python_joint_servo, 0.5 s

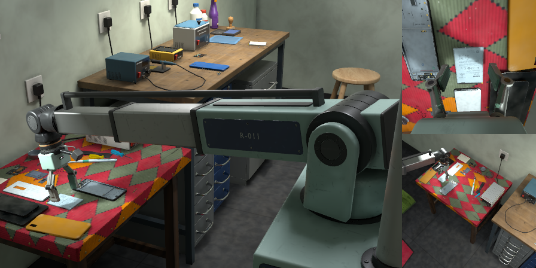R joints 15 78 241 216 -3 -90 -12, 869 -226 36, -21 1 -98, 3 100 0, 73. Torso joints 564. Base. Camera -46 848 797, 37 -84 -39, -91 -41 0
arm.servo_j([0.256, 1.357, 0.241, 0.216, -0.047, -1.563, -0.218])
arm.gripper.move(0.073)
torso.move(0.564)
base.move(0.000, 0.000, 0.000)

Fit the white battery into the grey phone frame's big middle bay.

arm.servo_j([0.256, 1.338, 0.243, 0.218, -0.049, -1.544, -0.225])
